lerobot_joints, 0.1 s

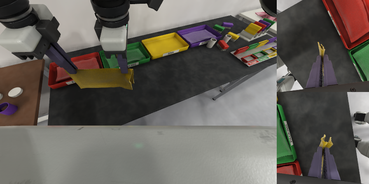R joints 108 5 -87 94 102 -93 -1, 390 51 201, 10 0 -99, -99 -1 -10, 6. L joints 105 59 -82 122 102 -101 -25, 386 242 203, 11 0 -99, 99 2 11, 5. Torso joints 363. Base. Head 0 60. Camera 137 0 465, 50 0 -87, 0 -100 0
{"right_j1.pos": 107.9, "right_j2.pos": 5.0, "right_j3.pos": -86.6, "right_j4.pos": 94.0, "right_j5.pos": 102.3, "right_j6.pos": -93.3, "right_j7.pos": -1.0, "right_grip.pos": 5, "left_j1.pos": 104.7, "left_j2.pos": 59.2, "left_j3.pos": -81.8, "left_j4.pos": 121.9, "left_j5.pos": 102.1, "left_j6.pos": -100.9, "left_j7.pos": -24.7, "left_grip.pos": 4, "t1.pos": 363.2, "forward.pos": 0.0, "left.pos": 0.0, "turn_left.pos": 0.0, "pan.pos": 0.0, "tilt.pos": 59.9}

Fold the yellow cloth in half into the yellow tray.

{"right_j1.pos": 107.9, "right_j2.pos": 5.0, "right_j3.pos": -86.7, "right_j4.pos": 94.0, "right_j5.pos": 102.3, "right_j6.pos": -93.4, "right_j7.pos": -1.0, "right_grip.pos": 6, "left_j1.pos": 104.7, "left_j2.pos": 59.2, "left_j3.pos": -81.8, "left_j4.pos": 121.9, "left_j5.pos": 102.0, "left_j6.pos": -100.8, "left_j7.pos": -24.7, "left_grip.pos": 3, "t1.pos": 363.2, "forward.pos": -12.6, "left.pos": 1.0, "turn_left.pos": -6.6, "pan.pos": 0.0, "tilt.pos": 59.9}
